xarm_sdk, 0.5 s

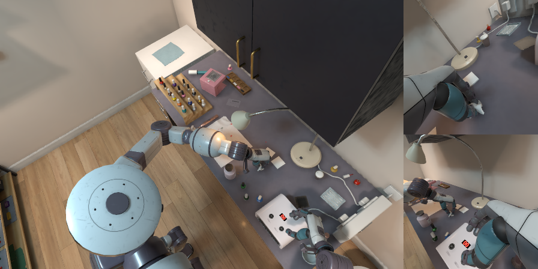R 604 -257 201, -30 50 -81, 88 46 -4, 46, tips 21 25 153, 34 91 155, 9 92 155. L 726 81 22, 0 0 -100, -97 26 -1, 0, tips 21 -46 155, 34 -65 155, 10 -66 156. Base. Camera 316 -329 1339, 17 50 -85, 83 -54 -16
right.set_servo_cartesian([603.6, -257.4, 200.6, -177.3, -35.4, 116.2])
right.set_gripper_position(330)
right.move_thumb(21.2, 24.7, 153.4)
right.move_index(33.7, 91.0, 154.7)
right.move_middle(8.7, 91.7, 154.9)
left.set_servo_cartesian([725.5, 81.1, 22.0, -179.7, -0.2, -104.8])
left.set_gripper_position(0)
left.move_thumb(20.7, -46.3, 154.6)
left.move_index(33.8, -65.1, 154.9)
left.move_middle(10.0, -65.6, 156.2)
base.move(0.0, 0.0, 0.0)

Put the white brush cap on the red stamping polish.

right.set_servo_cartesian([604.9, -259.2, 203.7, -177.1, -32.5, 115.0])
right.set_gripper_position(331)
right.move_thumb(21.3, 25.0, 153.4)
right.move_index(33.6, 90.9, 154.7)
right.move_middle(8.7, 91.2, 154.8)
left.set_servo_cartesian([724.9, 81.6, 36.0, -179.8, -0.2, -105.1])
left.move_thumb(25.8, -83.3, 138.7)
left.move_index(29.4, -49.1, 148.3)
left.move_middle(6.6, -46.5, 146.2)
base.move(0.0, 0.1, 0.0)
